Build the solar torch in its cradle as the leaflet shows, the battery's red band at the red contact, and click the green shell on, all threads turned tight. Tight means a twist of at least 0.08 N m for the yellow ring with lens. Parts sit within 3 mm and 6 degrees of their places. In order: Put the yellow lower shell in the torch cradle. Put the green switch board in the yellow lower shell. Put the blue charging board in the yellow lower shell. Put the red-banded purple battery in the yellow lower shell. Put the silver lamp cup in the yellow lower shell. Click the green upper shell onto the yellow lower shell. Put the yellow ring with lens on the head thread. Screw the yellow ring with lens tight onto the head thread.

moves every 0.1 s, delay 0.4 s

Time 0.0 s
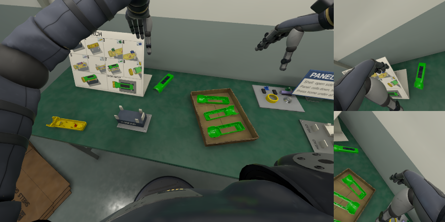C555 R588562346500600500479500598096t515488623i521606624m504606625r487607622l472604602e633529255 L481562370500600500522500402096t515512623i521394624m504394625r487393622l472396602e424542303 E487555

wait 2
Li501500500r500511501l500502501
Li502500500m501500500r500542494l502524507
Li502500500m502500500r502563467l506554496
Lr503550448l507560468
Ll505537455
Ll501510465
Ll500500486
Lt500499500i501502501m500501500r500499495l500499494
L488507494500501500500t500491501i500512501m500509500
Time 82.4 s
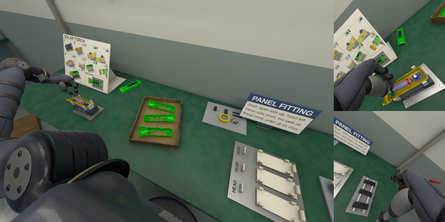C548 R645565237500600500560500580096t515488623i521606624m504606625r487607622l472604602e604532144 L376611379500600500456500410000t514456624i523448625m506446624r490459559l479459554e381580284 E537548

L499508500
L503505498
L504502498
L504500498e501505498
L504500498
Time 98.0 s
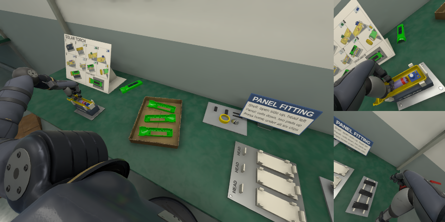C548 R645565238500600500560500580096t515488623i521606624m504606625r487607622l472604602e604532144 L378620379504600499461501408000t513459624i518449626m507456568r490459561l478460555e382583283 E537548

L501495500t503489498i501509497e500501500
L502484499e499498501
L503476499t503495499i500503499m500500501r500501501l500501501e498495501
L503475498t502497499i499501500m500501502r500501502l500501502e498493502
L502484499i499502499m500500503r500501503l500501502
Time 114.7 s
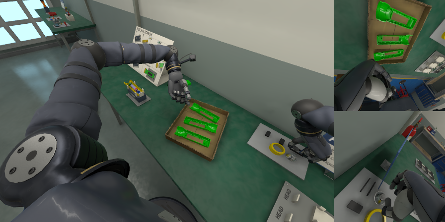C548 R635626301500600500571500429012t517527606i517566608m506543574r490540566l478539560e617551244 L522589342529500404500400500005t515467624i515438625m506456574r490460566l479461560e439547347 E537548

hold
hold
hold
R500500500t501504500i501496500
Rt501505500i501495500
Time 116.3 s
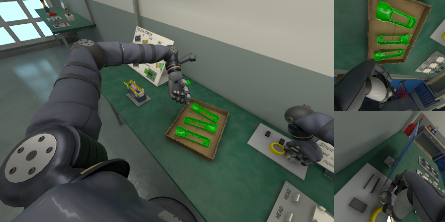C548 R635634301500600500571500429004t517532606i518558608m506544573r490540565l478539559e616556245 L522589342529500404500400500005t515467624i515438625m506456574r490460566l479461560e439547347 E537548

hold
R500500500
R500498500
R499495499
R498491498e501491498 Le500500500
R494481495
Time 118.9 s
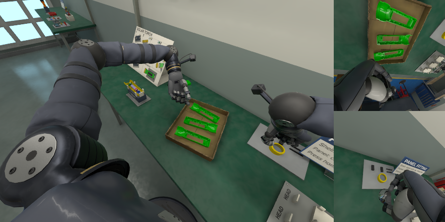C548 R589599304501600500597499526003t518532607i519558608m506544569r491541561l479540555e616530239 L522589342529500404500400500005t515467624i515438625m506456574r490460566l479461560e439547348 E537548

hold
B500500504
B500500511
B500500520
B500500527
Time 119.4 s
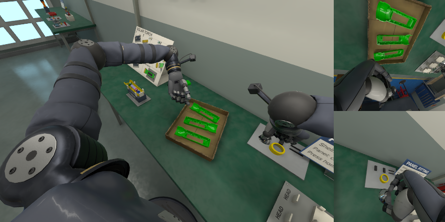C548 R588598304500600500596500529003t518532607i519558608m506544569r491541561l479540555e616529239 L522589342529500404500400500005t515467624i515438625m506456574r490460566l479461560e439547347 E537548

R498500501 B500500535
L499500500 B500500542
L499500500 B500500549
B500500554
L499500500 B500500560
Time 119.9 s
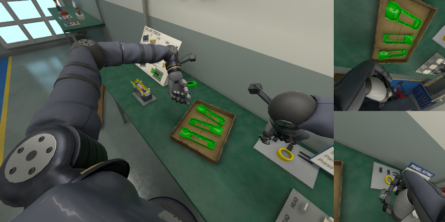C548 R588598304500600500596500529003t518532607i519558608m506544569r491541561l479540555e616529237 L522589342529500404500400500005t515467624i515438625m506456574r490460566l479461560e441547348 E537548

B500500565
L499500500 B500500570
B500500575
R499499500 B500500578
B500500581
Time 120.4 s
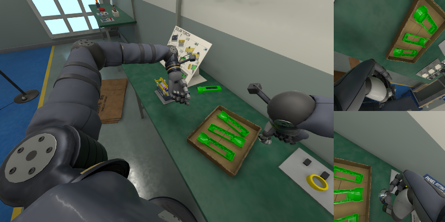C548 R587598304500600500596500529003t518532607i519558608m506544569r491541561l479540555e616529236 L522589342529500404500400500005t515467624i515438625m506456574r490460566l479461560e442547349 E537548

B500500582
R500500500 B500500584
B500500584
B500500585
L499499500 B500500584
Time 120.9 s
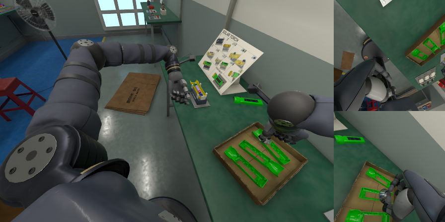C548 R587598304500600500596500529003t518532607i519558608m506544569r491541561l479540555e616529235 L521589342529500404500400500005t515467624i515438625m506456574r490460566l479461560e443547349 E537548

B500500582
B500500579
B500500575
L501500499 B500500571
B500500567
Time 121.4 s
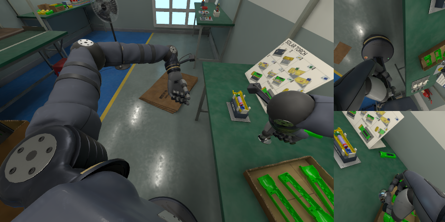C548 R587598304500600500596500529003t518532607i519558608m506544569r491541561l479540555e616529235 L521589342529500404500400500005t515467624i515438625m506456574r490460566l479461560e443547349 E537548

B500500562
B500500557
B500500550
R501500499 B500500543
L501500499 B500500536
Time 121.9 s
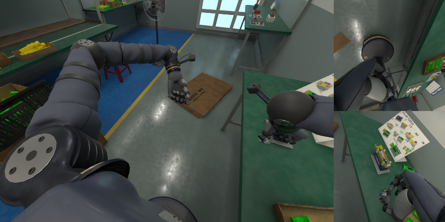C548 R587598304500600500596500529003t518532607i519558608m506544569r491541561l479540555e616529236 L521589342529500404500400500005t515467624i515438625m506456574r490460566l479461560e442547348 E537548

B500500529
R501500499 B500500522
B500500514
R501500499 L502499499
B504500501
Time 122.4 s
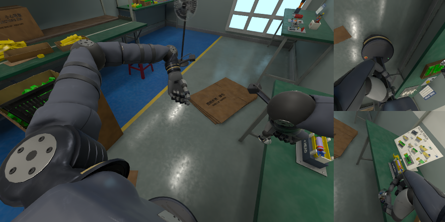C548 R588598304501600500596500529003t518532607i519558608m506544569r491541561l479540555e616529238 L522589342530500404500400500005t515467624i515438625m506456574r490460566l479461560e441547348 E537548

B513500499
B524500499
B534500499
B543500500
L501501502 B550500500
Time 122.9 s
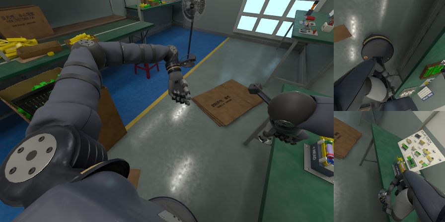C548 R588598304501600500596499529003t518532607i519558608m506544569r491541561l479540555e616529239 L522588342529500404500400500005t515467624i515438625m506456574r490460566l479461560e439547348 E537548

B557500500
R500500500 B562500500
B566500500
B568500500
B569500500
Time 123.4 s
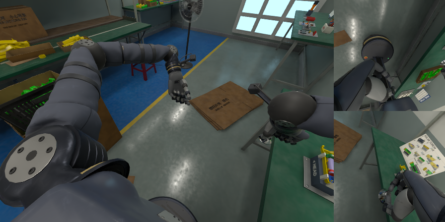C548 R588598304501600500596499529003t518532607i519558608m506544569r491541561l479540555e614529237 L522589342530500404500400500005t515467624i515438625m506456574r490460566l479461560e438547345 E537548

B567500500
B565500500
B561500500
B555500500
B548500500
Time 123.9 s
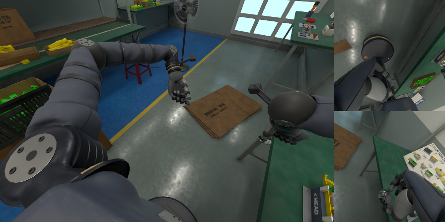C548 R588598304500600500596500529003t518532607i519558608m506544569r491541561l479540555e613529236 L522589342529500404500400500005t515467624i515438625m506456574r490460566l479461560e437547344 E537548

B540500500
B531500501
B521500501
B510500500
B502500497
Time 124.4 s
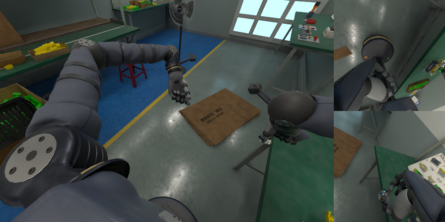C548 R588598304500600500596500529003t518532607i519558608m506544569r491541561l479540555e614529236 L522589342529500404501400500005t515467624i515438625m506456574r490460566l479461560e438547345 E537548

B499500490
L499499498 B500500479
B500500468
R503501500 L503501501 B500500459
B500500450
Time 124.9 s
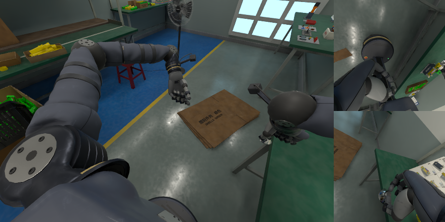C548 R588598304500600500596500529003t518532607i519558608m506544569r491541561l479540555e616529239 L522589342529500404500400500005t515467624i515438625m506456574r490460566l479461560e439547347 E537548

L500499498501501500500 B500500442
L500499498 B500500435
R501500499e499497499 B500500430
L502500500 B500500425
B500500422
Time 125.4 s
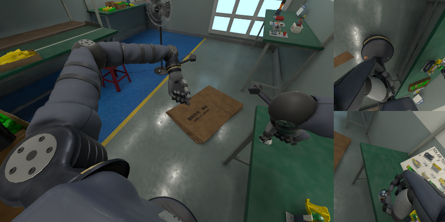C548 R588598304500600500596500529003t518532607i519558608m506544569r491541561l479540555e616529241 L522589342529500404500400500005t515467624i515438625m506456574r490460566l479461560e437547346 E537548

B500500420
B500500419
B500500419
B500500421
B500500425
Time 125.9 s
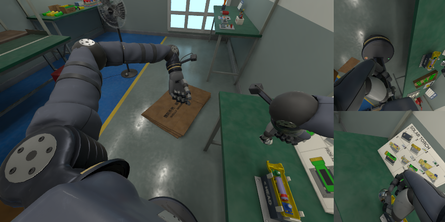C548 R588598303500600500596500529003t518532607i519558608m506544569r491541561l479540555e615528242 L522589342529500404500400500005t515467624i515438625m506456574r490460566l479461560e436547346 E537548

B500500430
B500500436
B500500443
L499500500 B500500451
B500500459
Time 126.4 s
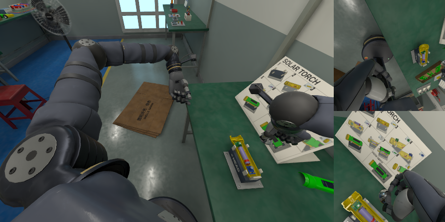C548 R588598303500600500596500529003t518532607i519558608m506544569r491541561l479540555e615528241 L522589342529501404500400500005t515467624i515438625m506456574r490460566l479461560e436547346 E537548

R499500501 L498500500 B500500469
B500500479
B500500490
R498499501 L498499501
hold
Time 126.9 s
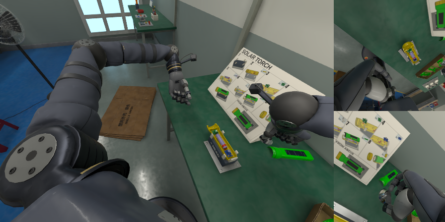C548 R588598303500600500596500529003t518532607i519558608m506544569r491541561l479540555e615528240 L522589342529501404501400500005t515467624i515438625m506456574r490460566l479461560e438547347 E537548

hold
hold
R498501501502500501500 L503502501
R486505510510500503500 L514513507
R473511520519500506500 L526525515
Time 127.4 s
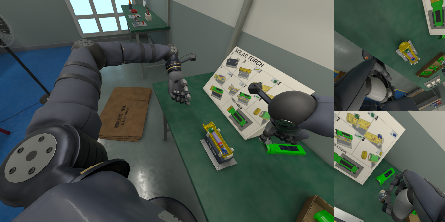C548 R588598304500600500596500529003t518532607i519558608m506544569r491541561l479540555e616528239 L522588342529500404500400500005t515467624i515438625m506456574r490460566l479461560e440547347 E537548

R468514525524499508500 L533531519500499500500e540524507
R468515525526499508500 L534532518
R466514524526500508500e495523517 L533531513500499500500e542529501
R465514524525500509500e493535519 L531527508
R465515525525499509500e497555515 L524519496500499500500
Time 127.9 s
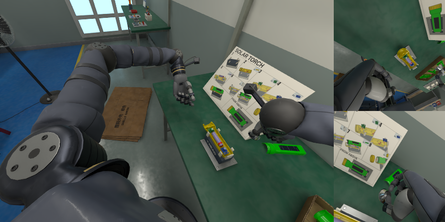C548 R580601310495598519596500529003t518532607i519558608m506544569r491541561l479540555e616531241 L529595346529501404500400500005t515467624i515438625m506456574r490460566l479461560e447550349 E537548

R467515525525499508500e494570512 L517509485e503511498
R467515525526500508500e487575509 L508503486
R469515524524500507500e482572505 L501500495
R481509515516500505500e487546500
R494504505e495517499 L500500500
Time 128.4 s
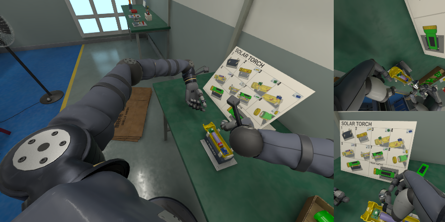C548 R561608326480577560595501530003t518532607i519558608m506544569r491541561l479540555e613550249 L544609349530500405500400500005t515467624i515438625m506456574r490460566l479461560e467562349 E537548

Re499504499
hold
hold
L501500495
L502500489500499500500
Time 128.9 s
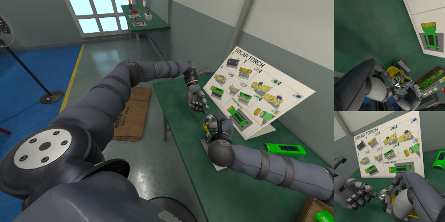C548 R550612335474556579595500530003t518532607i519558608m506544569r491541561l479540555e607577252 L546609347530500405500400500005t515467624i515438625m506456574r490460566l479461560e466564349 E537548

L502500487
L502500488
L503500490
L503500492
L502500494
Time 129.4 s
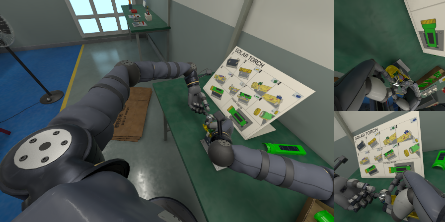C548 R550612335474556579595500531003t518532607i519558608m506544569r491541561l479540555e607577252 L546609344531500405500400500005t515467624i515438625m506456574r490460566l479461560e464564349 E537548

hold
L500499500
hold
hold
hold
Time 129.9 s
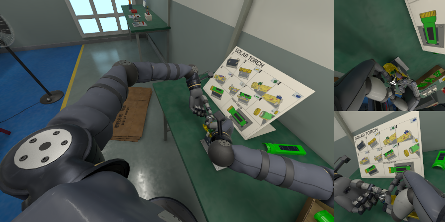C548 R550612335475556579595500530003t518532607i519558608m506544569r491541561l479540555e607577252 L548609340531500405500400500005t515467624i515438625m506456574r490460566l479461560e463564349 E537548

hold
L501500500
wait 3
Lt500496500i500504500
hold
Li500504500
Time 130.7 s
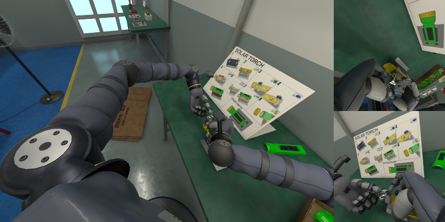C548 R550612335475556579595500530003t518532607i519558608m506544569r491541561l479540555e607577252 L548609340531500405500400500005t515467624i515438625m506456574r490460566l479461560e463564349 E537548

Lt500497500i501504500
Lt500497500i501504500
Lt500497500i501504500
Lt500497500i500504500
Lt500496500
Lt500499500
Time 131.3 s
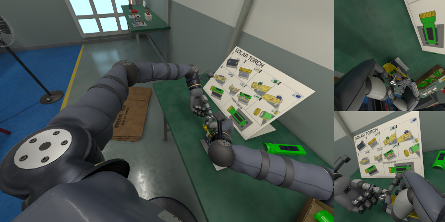C548 R550612335475556579595500530003t518532607i519558608m506544569r491541561l479540555e607577252 L548609340531500405500400500000t515463624i516443626m506456574r490460566l479461560e463564349 E537548

Lt500497499i501505498m500500498r500500498l500500498
Li501506498m500500497r500500497
Lt500494498i501507498m500500497r500500497l500500497
Lm500500497r500500497
Lm500500497r500499498l500499498
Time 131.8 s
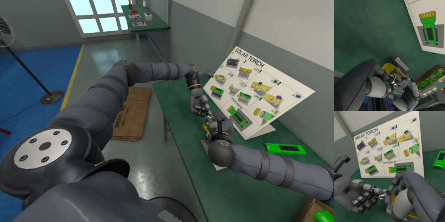C548 R550612334475556579595500531003t518532607i519558608m506544569r491541561l479540555e607577252 L548609340531500405500400500000t515460625i516445626m506456574r490460566l479461560e463564349 E537548

Lr500499498
Rt500501499i500498499
Rt499500500i500499500
Rt500498500i500502500
Rt500497501i500503500
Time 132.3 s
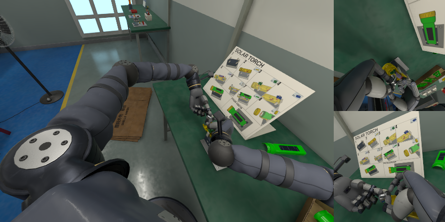C548 R550612335475556579595500531003t518532607i519558608m506544569r491541561l479540555e607577252 L548609340531500405500400500000t515460624i516447626m506456569r490460562l478460556e463564349 E537548

Rt500495500i499505500
Rt500494501i499508500m500500501r500500501l500500501
Rt500497499m500500503r500500502l500500502
Ri499504499m500500504
Rt499500499m500500504r499500502l500500502
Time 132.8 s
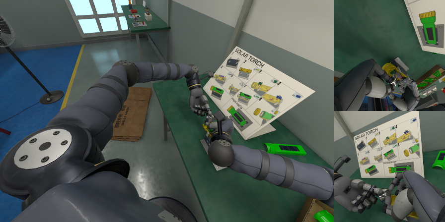C548 R550612335475556579595500530007t518530607i519561608m506544569r491541561l479540555e607577252 L548609340531500405500400500000t515460624i516447626m506456569r490459561l478460555e463564349 E537548

Rr499500502
R501498497499500499500
R503494491498500499500r500500502l500499501e503506493
R504493488492500497500r500499501e503510492 L500500499504500501500
R504497487484501495500r500499501e499508498 L501501498510500503500
R503500488478500493500l501500501e495497507 L501502497514500504500
